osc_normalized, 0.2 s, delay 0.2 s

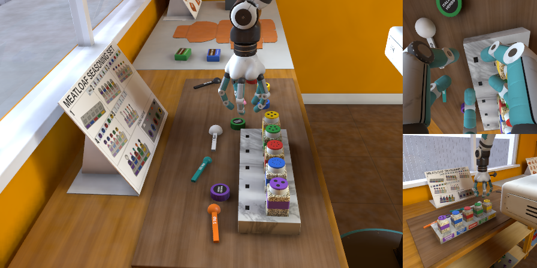R 526 -63 136, 0 1 -100, -41 91 1, 57, tips 0 -37 146, 35 -11 147, 22 30 146, -21 30 146, -35 -11 146. Base. Camera 539 927 660, 10 -84 -53, -100 -9 -4

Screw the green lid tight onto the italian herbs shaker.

[0.038, -0.178, -0.185, 0.001, 0.002, 0.065, 0.27, 0.000, 0.000, 0.000, 0.000, 0.000, 0.000, 0.000, 0.000, 0.000, 0.000, 0.000, 0.000, 0.000, 0.000, 0.000, 0.000, 0.000, 0.000]
